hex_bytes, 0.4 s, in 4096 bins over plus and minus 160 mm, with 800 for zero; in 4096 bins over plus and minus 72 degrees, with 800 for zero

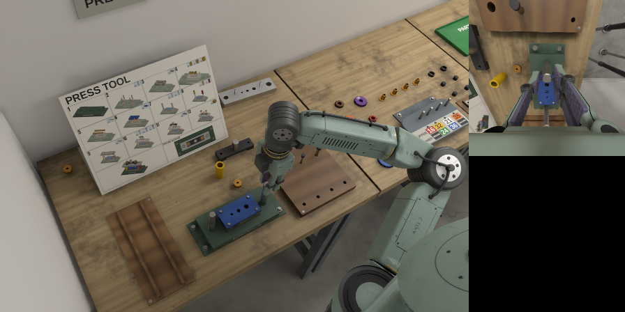R 148 940 576, 0 100 -1, 52 0 -85, 25. Base. Camera 1931, 5 82 57, 100 -6 0

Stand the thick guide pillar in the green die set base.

7F380B764800800800CBB800800800
